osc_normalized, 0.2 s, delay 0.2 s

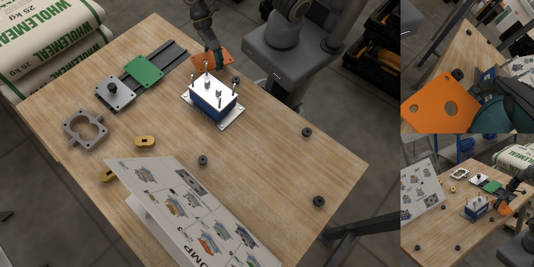R 366 -47 898, 2 2 -100, 18 98 3, 81, tips 11 -10 103, 20 87 104, 3 86 104. Base. Camera 781 448 1603, -25 -36 -90, -79 61 -2

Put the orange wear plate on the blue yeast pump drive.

[0.036, 0.046, 0.208, 0.006, 0.005, -0.058, -0.72, 0.000, 0.000, 0.000, 0.000, 0.000, 0.000, 0.000, 0.000, 0.000, 0.000, 0.000, 0.000]
